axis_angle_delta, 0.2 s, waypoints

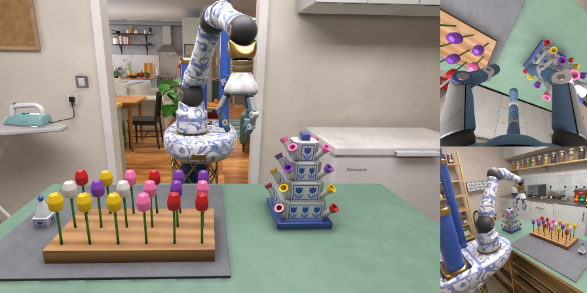R 540 170 286, 1 2 -100, 0 100 2, 54, tips 0 -36 146, 30 17 146, -30 17 147. Base. Camera 1293 88 452, -96 3 -28, 3 100 1

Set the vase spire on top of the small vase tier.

position: 0.3 -5.5 -0.3; rotation: -0.93 0.36 0.00 1.0; gripper: 6.5; thumb: 0.0 -0.5 0.0; index: 0.5 0.3 0.0; middle: -0.5 0.3 0.0
base: 0.0 0.0 0.0
